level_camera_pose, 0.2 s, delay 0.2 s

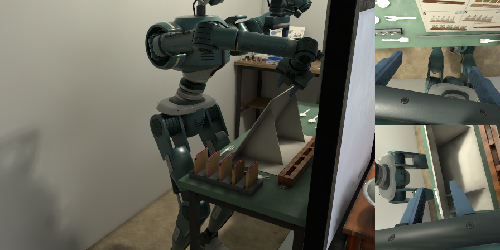R 333 335 1264, -5 72 69, 72 51 -48, 41. L 357 241 1577, 0 100 0, -74 0 -67, 110. Base. Camera 623, 0 34 94, 100 1 0
R583584566495572569572551452041 L589560644500600500426500433110 B500500500

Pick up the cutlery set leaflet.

R583586568495572569571551452041
